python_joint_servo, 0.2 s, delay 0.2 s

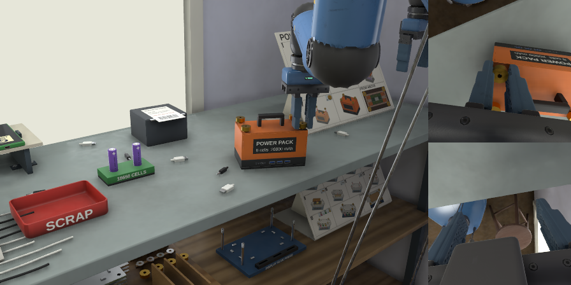R joints 40 2 113 0 -115 -40, 351 -443 189, 0 0 -100, 0 -100 0, 94. L joints -40 2 97 0 -99 9, 361 -23 105, 0 0 -100, 52 85 0, 19. Torso joints 830. Base. Camera -272 706 417, 75 -56 -36, -60 -80 0
right.servo_j([0.698, 0.034, 1.967, 0.000, -2.000, -0.699])
right.gripper.move(0.094)
left.servo_j([-0.702, 0.033, 1.700, 0.003, -1.734, 0.153])
left.gripper.move(0.019)
torso.move(0.830)
base.move(0.000, 0.000, 0.000)

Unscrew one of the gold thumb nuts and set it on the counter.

left.servo_j([-0.704, 0.034, 1.698, 0.000, -1.734, 1.114])
left.gripper.move(0.012)
